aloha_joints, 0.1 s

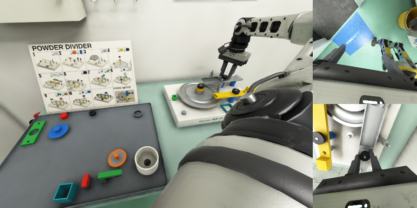R joints 36 109 -56 67 -68 80 62, 219 -703 118, 0 0 -100, 98 -20 0, 29. L joints 73 117 -53 128 -71 102 -165, 215 440 197, 0 0 -100, 0 -100 0, 110. Torso joints 441. Base. Head -47 42. Camera 97 -61 421, 51 -55 -67, -73 -68 0
[1.267, 2.039, -0.931, 2.226, -1.236, 1.772, -2.876, 1.00, 0.628, 1.909, -0.975, 1.168, -1.192, 1.398, 1.085, 0.27, 0.441, 0.000, 0.000, 0.000, -0.823, 0.732]

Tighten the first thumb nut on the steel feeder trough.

[1.267, 2.039, -0.931, 2.226, -1.236, 1.772, -2.876, 1.00, 0.643, 1.905, -0.979, 1.167, -1.200, 1.404, 0.868, 0.14, 0.441, 0.000, 0.000, 0.000, -0.823, 0.732]
